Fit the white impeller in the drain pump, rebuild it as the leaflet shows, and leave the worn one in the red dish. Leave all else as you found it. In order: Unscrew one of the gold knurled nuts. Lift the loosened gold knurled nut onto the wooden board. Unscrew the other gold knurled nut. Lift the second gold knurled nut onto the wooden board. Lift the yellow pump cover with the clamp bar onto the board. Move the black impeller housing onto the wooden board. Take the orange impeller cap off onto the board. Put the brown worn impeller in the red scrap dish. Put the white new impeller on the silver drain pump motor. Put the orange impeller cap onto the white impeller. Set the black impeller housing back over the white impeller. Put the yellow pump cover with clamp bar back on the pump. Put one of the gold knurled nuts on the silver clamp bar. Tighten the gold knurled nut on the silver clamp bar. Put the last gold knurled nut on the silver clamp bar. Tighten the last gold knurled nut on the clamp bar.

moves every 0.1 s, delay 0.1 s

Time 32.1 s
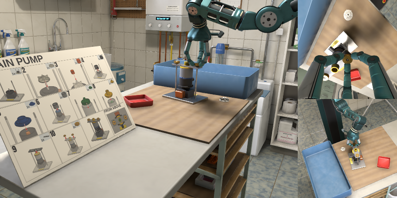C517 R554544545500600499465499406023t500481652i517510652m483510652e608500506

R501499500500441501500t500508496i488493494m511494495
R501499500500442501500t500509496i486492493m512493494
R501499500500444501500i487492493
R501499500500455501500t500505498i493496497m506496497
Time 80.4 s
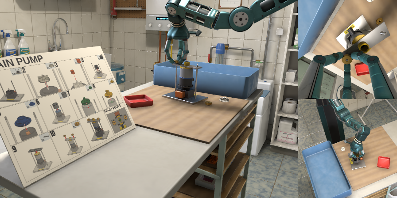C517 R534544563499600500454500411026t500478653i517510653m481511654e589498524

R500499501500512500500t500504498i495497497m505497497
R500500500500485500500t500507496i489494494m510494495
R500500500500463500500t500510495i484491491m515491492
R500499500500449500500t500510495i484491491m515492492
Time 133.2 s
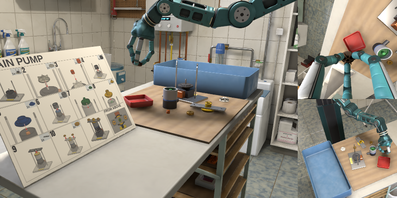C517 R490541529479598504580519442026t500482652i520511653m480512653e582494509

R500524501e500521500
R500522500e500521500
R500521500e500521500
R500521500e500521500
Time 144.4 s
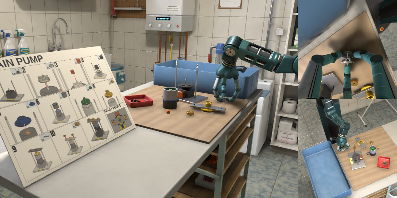C517 R586582546499600500491500400038t500474653i524514653m476514652e645537504

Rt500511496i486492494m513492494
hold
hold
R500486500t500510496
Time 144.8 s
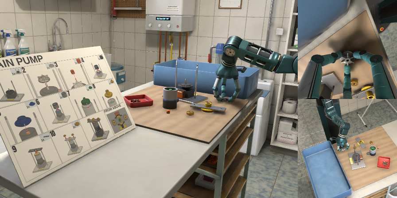C517 R586582546499600500491500400036t500475652i523513652m477513652e645537504

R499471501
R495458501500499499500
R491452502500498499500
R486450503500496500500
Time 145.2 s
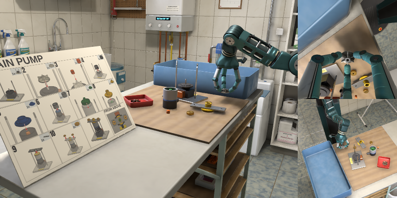C517 R585569546500600500492500400025t500479651i518510650m482511650e642536505

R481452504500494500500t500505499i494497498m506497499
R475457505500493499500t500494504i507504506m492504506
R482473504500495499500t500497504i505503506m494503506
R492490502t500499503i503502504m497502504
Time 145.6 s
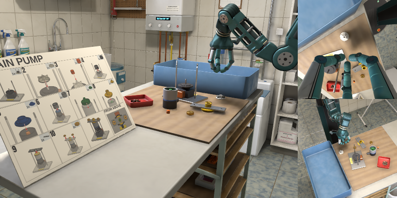C517 R576550548499600501500501400017t500482651i514508650m485508650e628532510

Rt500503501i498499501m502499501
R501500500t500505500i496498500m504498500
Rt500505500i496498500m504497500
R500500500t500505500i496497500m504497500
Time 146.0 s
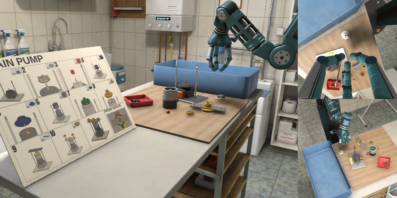C517 R576549548500600500501500400014t500485652i513508653m486508652e626531511

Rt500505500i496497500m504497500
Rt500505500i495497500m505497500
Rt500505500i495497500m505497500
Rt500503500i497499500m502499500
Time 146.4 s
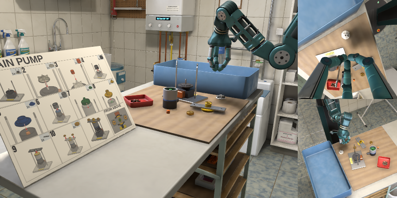C517 R576549548500600500501500400002t500491653i508505653m491505653e626531511

R503507502500496500500t500492500i506503500m495503500
R507518506500490500500t500486499i511506499m490506499
R510527509500486500500t500482499i515509499m485508499
R512531510500483500500t500482500i517510500m484509500
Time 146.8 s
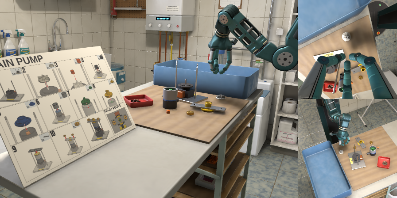C517 R578554549500600500510500400017t500482652i514508652m486508652e629532511

R513533510500482500500m488507500
R512533510500482501500
R511530509500484501500
R509525508500487501500
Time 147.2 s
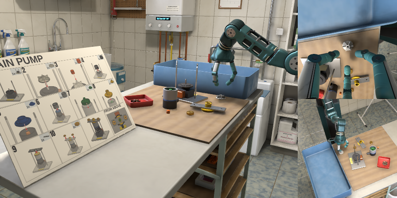C517 R583568554500600500534500406048t500467653i528516653m472516652e640536508

R506517506500491500500
hold
hold
hold
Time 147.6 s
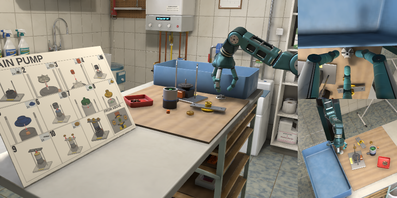C517 R585574556500600500544499410049t500467653i529517653m472516652e645537507

hold
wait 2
R500509499
R500518499
R501521499
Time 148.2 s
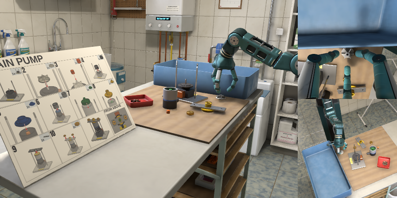C517 R585576555500600500544499410049t500467653i529517653m472516652e645537506

R501518500
R500511500
R500504500
hold
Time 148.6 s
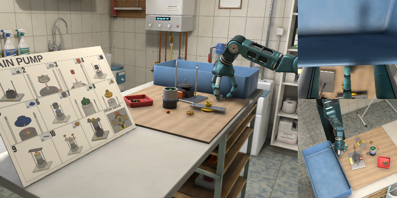C517 R585582555500600500544499410049t500467653i529517653m472516652e647537505

Rt500503500i497498500m502499501
Rt500506500i495497500m504498501
Rm504498500
Rt500506500i495497500m505497500
Rt500506500i495497500m505497500
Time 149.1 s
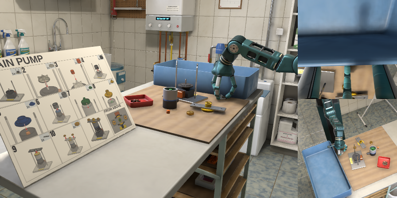C517 R585582555500600500544500410041t500472653i525514653m474515653e647537505

Rt500506500i495497500m505497500
Rt500506500i495497500m505497500
Rt500506500i495497500m505497500
Rt500506500i495497500m505497500
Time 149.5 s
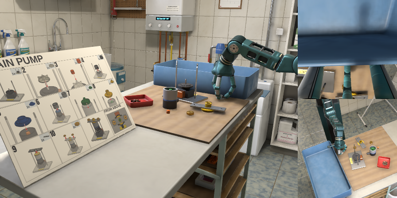C517 R585582555500600500544500410028t500479653i520511653m480512653e647537505

Rt500503500i499499499m501499499
Rt500505497i493496496m507496496
Rt500509495i487493493m512493493
Rt500512494i483490492m517490492
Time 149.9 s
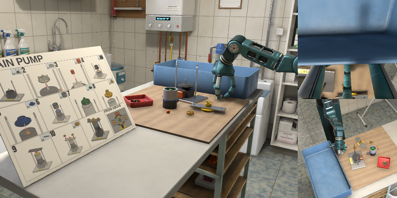C517 R585582555500600500544500410026t500482653i520511653m480511653e647537505

hold
hold
R500489500i483490491
R500476500
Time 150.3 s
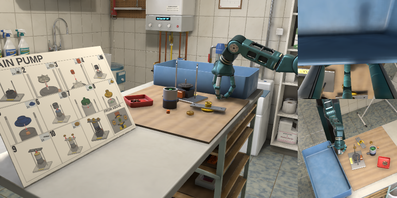C517 R585582555500600500544499410025t500482653i519511654m481511654e647537505

R497461500
R494452500500501500500
R487448500500502500500
R480449500500502500500
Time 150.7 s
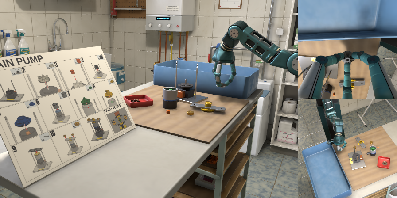C517 R583565555500600500543500410025t500482653i519511654m481511654e643536508

R471453500500502500500
R463458499499503499500
R455469499499505499500
R449479499500505500500
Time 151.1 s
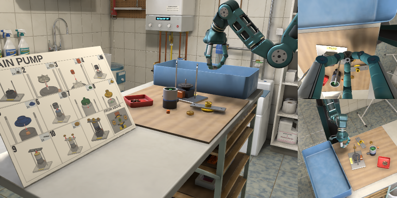C517 R570546555500600500539500408025t500482653i519511654m481511654e626531515

R446494499500505500500
R448507498500505500500
R460524499500504500500
R474535500
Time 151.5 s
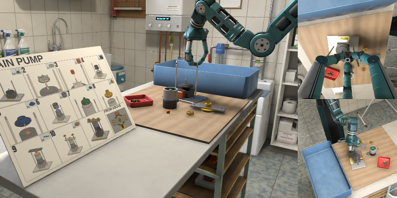C517 R549545554501600499533499405025t500482653i519511654m481511654e609521518

R488534500500501501500
R497525500
R501514500
hold
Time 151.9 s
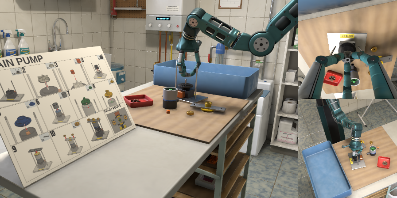C517 R544557554501600499531499405025t500482653i519511654m481511654e607520517

R500501500501500501500
hold
hold
hold
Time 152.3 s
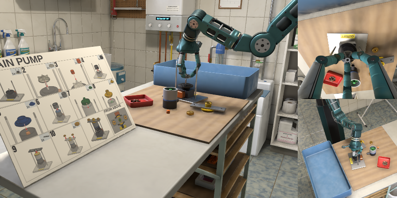C517 R544558554500600500531500405025t500482653i519511654m481511654e608521517

hold
R500501500
R500503500
R500505500
R500505500
R500505500
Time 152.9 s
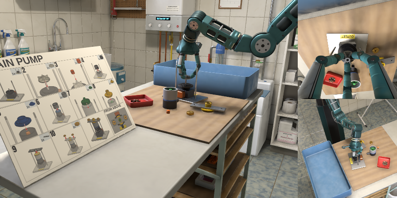C517 R544559554500600500531500405025t500482653i519511654m481511654e609521516

R500504500
R500505500
R500505500
R500504500
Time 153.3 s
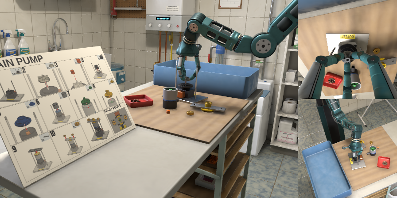C517 R544561554500600500531500405025t500482653i519511654m481511654e609522516

R500504500
R500504500
R500504500
R500504500
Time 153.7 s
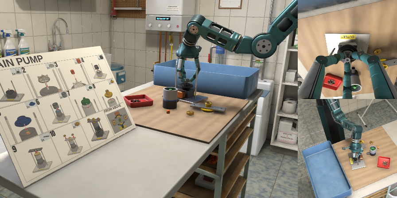C517 R544563554500600500531500405025t500482653i519511654m481511654e609522516

R500505500
R500505500
R500504500
R500503500
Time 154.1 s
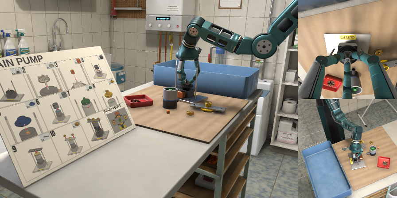C517 R544565554500600500531500405025t500482653i519511654m481511654e610522516

hold
hold
Rt500510495i485491492m515491492
Rt500504497i491495495m509495495
Rt500497499i499499498m502499498
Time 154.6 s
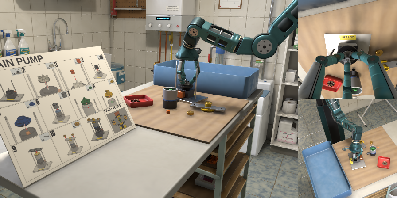C517 R544565554500600500531500405026t500482653i519511654m481511654e610522516

Rt500495500i501501499m499501499
Rt500494500
Rt500497501
hold
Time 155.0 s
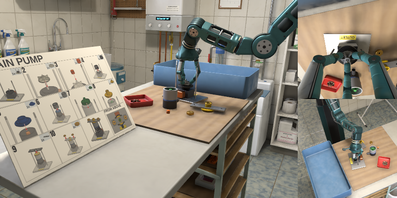C517 R544565554500600500531500405030t500477652i520512652m480512652e610522516

R501499500
hold
R500499500
R500492500
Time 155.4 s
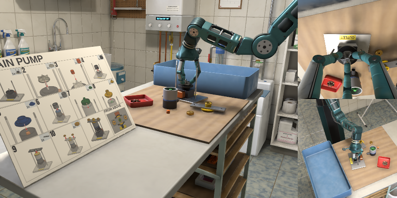C517 R544565554500600500531500405031t500476653i521512652m479512653e610522516

R500479500
R499465500t500503499i498499499m502499499
R499453500t500506497i493496497m507496497
R496451491500497500500t500502499i498499499m502499499
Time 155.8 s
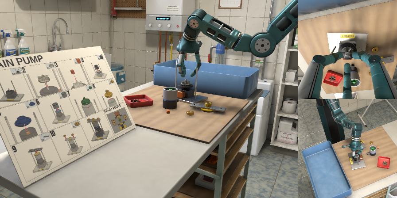C517 R544555554500600500531500405028t500478652i520511652m480511652e608521516

R490456478499493500500t500504499i495497498m505497498
R484472464499490499500t500507497i492495496m508495496
R479490455500487499500t500509497i490494495m511494495
R478506450500486499500t500495502i505503503m495503503
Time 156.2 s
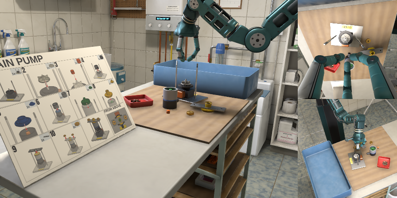C517 R539540544500600500541500409011t500485649i512507648m488507649e602516515

R478515450500486500500
R479521452500487500500
R480525455500487500500
R481529457499487501500
